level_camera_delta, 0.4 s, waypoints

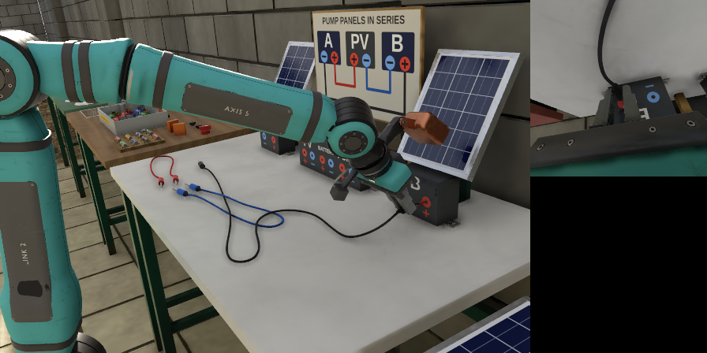R 234 404 840, 50 82 27, -48 0 88, 15. Camera 459, -3 35 93, 100 10 0

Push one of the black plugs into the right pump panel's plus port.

R523501512501500499486
